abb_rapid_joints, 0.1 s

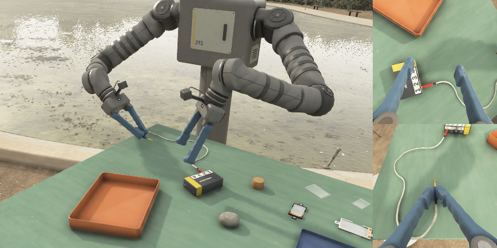R joints 32 43 -46 103 -107 74 -78, 471 -77 51, -1 79 -61, 100 1 0, 6. L joints 47 38 -46 103 -147 103 -33, 570 148 96, 22 -35 -91, -75 -66 7, 88. Camera 1339 522 533, -83 -41 -39, -46 88 6
T_ROB_R: MoveAbsJ [32.2,43.4,-45.5,103.3,-106.6,74.1,-77.9], vmax, fine, tool0;
T_ROB_R: g_MoveTo 6.2;
T_ROB_L: MoveAbsJ [47.4,38.1,-45.7,103.0,-147.3,102.7,-32.7], vmax, fine, tool0;
T_ROB_L: g_MoveTo 88.0;

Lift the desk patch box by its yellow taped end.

T_ROB_R: MoveAbsJ [32.2,43.4,-45.5,103.3,-106.6,74.1,-78.0], vmax, fine, tool0;
T_ROB_R: g_MoveTo 5.2;
T_ROB_L: MoveAbsJ [49.6,43.2,-51.0,105.7,-153.4,97.2,-9.0], vmax, fine, tool0;
